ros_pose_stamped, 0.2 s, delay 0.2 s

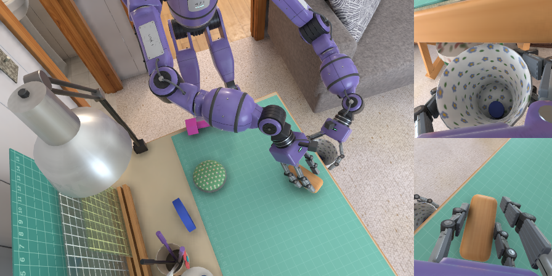R 798 145 891, 53 35 -78, 55 -84 0, 54. L 697 263 719, 48 -68 -56, -85 -51 -11, 108. Camera 1051 -153 1786, -49 3 -87, 27 96 -12
right_pose: {position: {x: 0.7975, y: 0.1450, z: 0.8913}, orientation: {x: -0.903, y: -0.268, z: -0.321, w: 0.097}}
right_gripper: {position: 0.0539}
left_pose: {position: {x: 0.6968, y: 0.2627, z: 0.7187}, orientation: {x: 0.756, y: -0.455, z: 0.430, w: 0.189}}
left_gripper: {position: 0.1083}

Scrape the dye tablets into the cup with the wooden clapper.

right_pose: {position: {x: 0.8541, y: 0.1208, z: 0.8852}, orientation: {x: -0.867, y: -0.366, z: -0.311, w: 0.133}}
right_gripper: {position: 0.0442}
left_pose: {position: {x: 0.6967, y: 0.2628, z: 0.7194}, orientation: {x: 0.756, y: -0.456, z: 0.430, w: 0.189}}
left_gripper: {position: 0.0831}
